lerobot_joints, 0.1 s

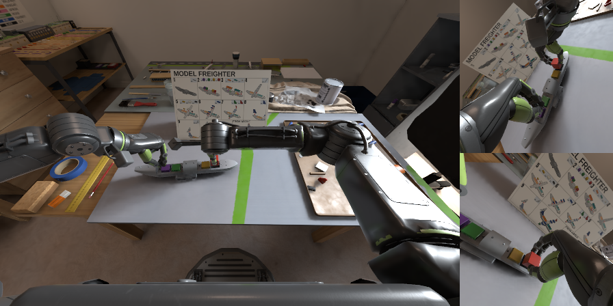R joints 81 11 -88 105 44 -91 87, 456 59 91, -1 0 -100, 100 9 -1, 23, tips 15 27 124, 24 65 125, 6 66 125, -10 43 56, -22 42 51. L joints 96 77 -94 132 76 -56 28, 395 223 142, 0 -1 -100, -84 54 -1, 0, tips 15 -41 124, 24 -49 125, 6 -50 125, -10 -41 61, -21 -40 55. Torso joints 277. Base. Head 0 49. Camera 99 2 535, 65 0 -76, 0 -100 0
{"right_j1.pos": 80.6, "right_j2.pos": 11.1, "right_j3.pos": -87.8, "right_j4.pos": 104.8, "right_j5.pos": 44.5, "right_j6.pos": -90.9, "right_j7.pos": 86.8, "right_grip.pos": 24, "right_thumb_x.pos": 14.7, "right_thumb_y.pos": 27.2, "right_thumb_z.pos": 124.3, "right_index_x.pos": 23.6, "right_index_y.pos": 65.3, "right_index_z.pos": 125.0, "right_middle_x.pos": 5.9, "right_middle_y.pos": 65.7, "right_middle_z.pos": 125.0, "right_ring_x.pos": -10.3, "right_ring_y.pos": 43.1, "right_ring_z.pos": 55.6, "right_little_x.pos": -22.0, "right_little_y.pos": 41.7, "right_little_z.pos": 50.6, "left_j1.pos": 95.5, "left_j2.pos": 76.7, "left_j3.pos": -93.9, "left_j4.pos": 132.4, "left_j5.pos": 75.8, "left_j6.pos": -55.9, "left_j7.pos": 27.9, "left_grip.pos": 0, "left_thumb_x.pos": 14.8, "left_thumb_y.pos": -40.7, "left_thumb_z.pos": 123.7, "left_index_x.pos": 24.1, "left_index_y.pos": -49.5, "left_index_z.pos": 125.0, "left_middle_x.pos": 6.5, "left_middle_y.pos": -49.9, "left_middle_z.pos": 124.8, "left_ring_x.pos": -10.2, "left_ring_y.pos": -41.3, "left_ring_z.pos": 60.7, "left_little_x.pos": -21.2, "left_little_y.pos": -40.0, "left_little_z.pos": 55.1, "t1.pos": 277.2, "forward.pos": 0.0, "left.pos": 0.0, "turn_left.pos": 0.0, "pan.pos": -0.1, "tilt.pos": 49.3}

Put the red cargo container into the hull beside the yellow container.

{"right_j1.pos": 80.3, "right_j2.pos": 11.1, "right_j3.pos": -88.0, "right_j4.pos": 104.8, "right_j5.pos": 44.1, "right_j6.pos": -90.8, "right_j7.pos": 86.9, "right_grip.pos": 9, "right_thumb_x.pos": 16.0, "right_thumb_y.pos": 41.0, "right_thumb_z.pos": 120.6, "right_index_x.pos": 22.7, "right_index_y.pos": 58.8, "right_index_z.pos": 123.4, "right_middle_x.pos": 5.7, "right_middle_y.pos": 59.1, "right_middle_z.pos": 122.8, "right_ring_x.pos": -10.5, "right_ring_y.pos": 43.3, "right_ring_z.pos": 55.5, "right_little_x.pos": -21.2, "right_little_y.pos": 40.9, "right_little_z.pos": 51.0, "left_j1.pos": 95.5, "left_j2.pos": 76.7, "left_j3.pos": -93.9, "left_j4.pos": 132.4, "left_j5.pos": 75.8, "left_j6.pos": -55.9, "left_j7.pos": 27.9, "left_grip.pos": 0, "left_thumb_x.pos": 15.0, "left_thumb_y.pos": -44.3, "left_thumb_z.pos": 122.5, "left_index_x.pos": 22.7, "left_index_y.pos": -47.2, "left_index_z.pos": 124.4, "left_middle_x.pos": 6.3, "left_middle_y.pos": -48.3, "left_middle_z.pos": 124.1, "left_ring_x.pos": -10.4, "left_ring_y.pos": -41.6, "left_ring_z.pos": 60.7, "left_little_x.pos": -21.0, "left_little_y.pos": -39.5, "left_little_z.pos": 55.1, "t1.pos": 277.2, "forward.pos": 0.1, "left.pos": 0.1, "turn_left.pos": 0.0, "pan.pos": -0.1, "tilt.pos": 49.3}
